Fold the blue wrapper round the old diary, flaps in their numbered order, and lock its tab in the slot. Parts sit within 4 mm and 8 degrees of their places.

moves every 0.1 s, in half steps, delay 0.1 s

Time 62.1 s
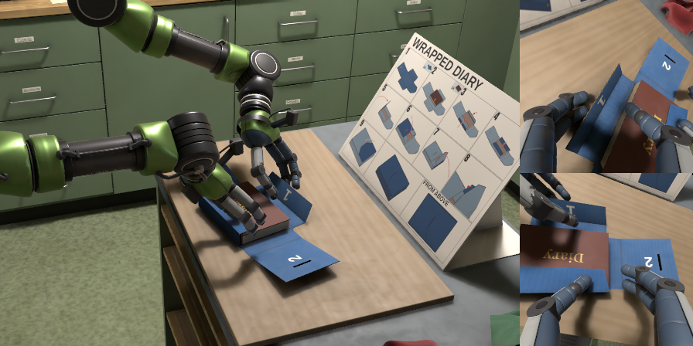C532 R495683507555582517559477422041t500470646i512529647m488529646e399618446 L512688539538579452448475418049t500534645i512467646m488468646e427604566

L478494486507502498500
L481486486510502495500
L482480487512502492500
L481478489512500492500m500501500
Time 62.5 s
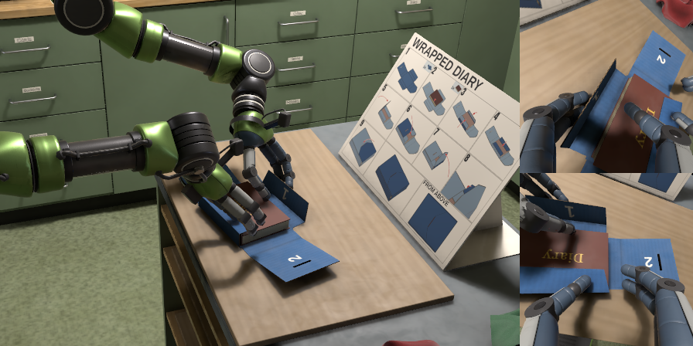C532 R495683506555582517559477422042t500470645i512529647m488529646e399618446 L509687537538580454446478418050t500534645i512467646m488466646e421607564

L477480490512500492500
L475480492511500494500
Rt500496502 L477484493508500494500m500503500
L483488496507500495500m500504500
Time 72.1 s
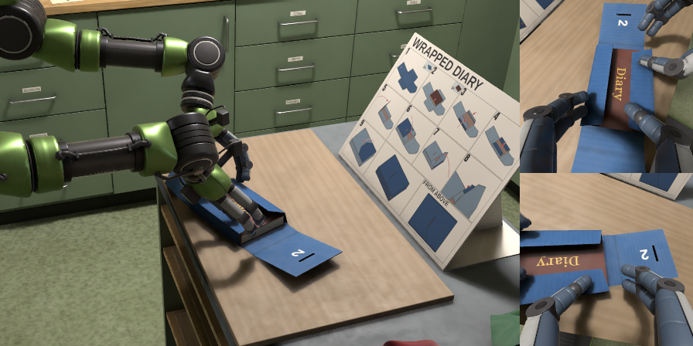C532 R495683506554582517559477423041t500471645i512529647m488529646e399618446 L487684538545582464428509431050t500534645i512467646m488467647e391617558

L497494497
Rt500497502
Lm500501500
Lm500499500
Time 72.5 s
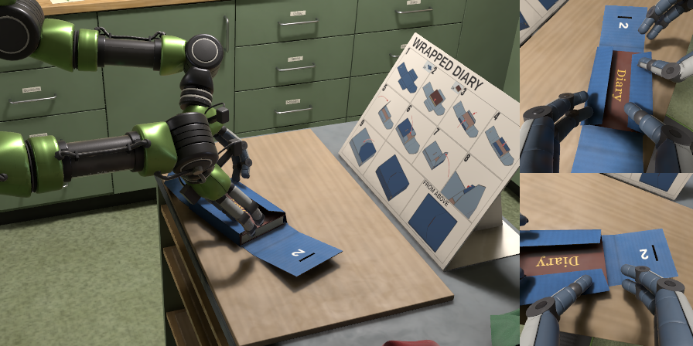C532 R495683506554582517559477423041t500471645i512529647m488529646e399618446 L487683538546581465429509430046t500534645i512467646m488475645e390617558

Rt500496501 Lm500497500
Lm500496500
Lm500496501
Lm500496501
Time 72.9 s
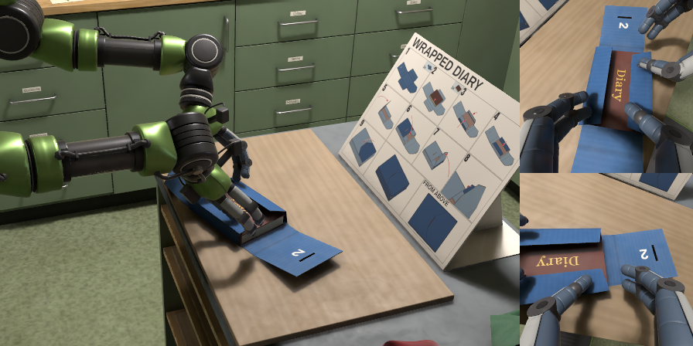C532 R495683506554582517559477423041t500471646i512529647m488529646e399618446 L487682538546581464429509430047t500534645i512467646m488472646e390617558

Rt500496501 L501502498m500496501
Lm500496501
hold
hold
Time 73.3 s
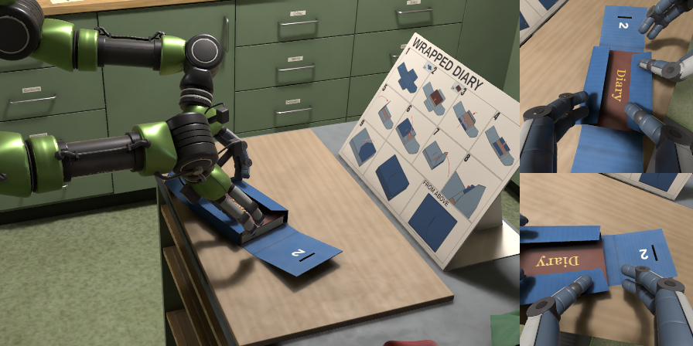C532 R495683506554582517559477423041t500471646i512529647m488529646e399618446 L487683537546581465430509430049t500534645i512467646m488468646e391617558

Rt500495501 L500502500
hold
hold
hold
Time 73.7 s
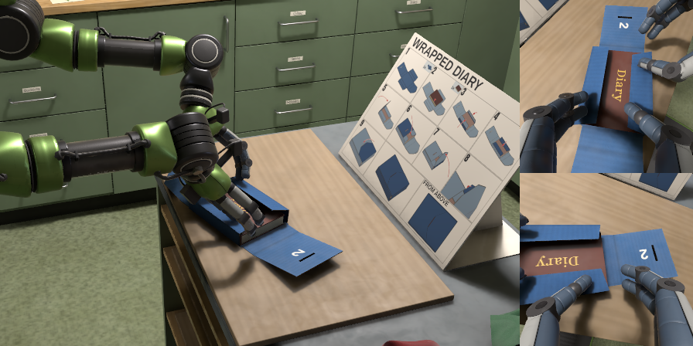C532 R495683506554582517559477423041t500470646i512529647m488529646e399618446 L487683538546581465430509430050t500534645i512467646m488466647e391617558

hold
hold
R500512500 L494502498499496502500
L488504495
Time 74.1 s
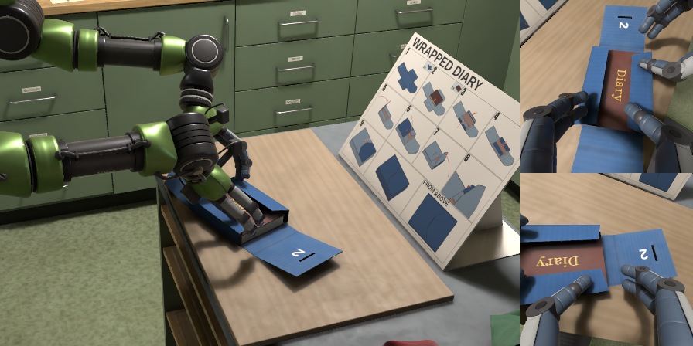C532 R495683506554582517559477423041t500470646i512529647m488529646e399618446 L487683538546581465430509430050t500534645i512467646m488466647e391617558

R503510500t500495501 L484508494499494502500m500501500
R504510501 L483510496
L487510497500496500500
R504506501 L489510498
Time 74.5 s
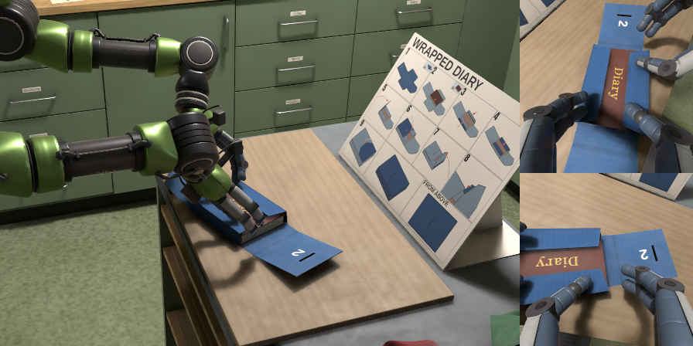C532 R495683506554582517559477423042t500470645i512529647m488529646e399618446 L485684537547581465431509428050t500534645i512467646m488466647e388618558

R504492495
R506476487498498499500
R517466465503488497500 Lm500502500
R527466441507476492500t500501499
